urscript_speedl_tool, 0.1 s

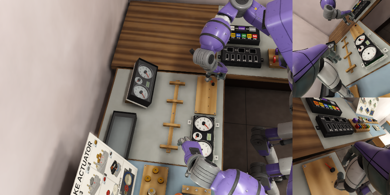R 245 1176 976, -10 99 -5, 89 11 44, 12, tips 18 28 106, 18 66 108, 6 44 74, -10 40 66. L 83 1073 525, -27 95 15, -3 15 -99, 95, tips 15 8 124, 21 -102 126, 4 -102 125, -12 -103 122. Camera 1996, -5 80 60, 100 6 0

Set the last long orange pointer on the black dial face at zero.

speedl(in_tool([0.014, 0.025, 0.078, 0.01, 0.05, 0.33]), a=5) # right
rq_move(223) # right
set_thumb([0.000, 0.000, 0.000]) # right
set_index([0.000, 0.000, 0.000]) # right
set_middle([0.000, 0.000, 0.000]) # right
set_ring([0.000, 0.000, 0.000]) # right
speedl(in_tool([0.000, 0.000, 0.000, 0.00, 0.00, 0.00]), a=5) # left
rq_move(2) # left
set_thumb([0.000, 0.000, 0.000]) # left
set_index([0.000, 0.000, 0.000]) # left
set_middle([0.000, 0.000, 0.000]) # left
set_ring([0.000, 0.000, 0.000]) # left
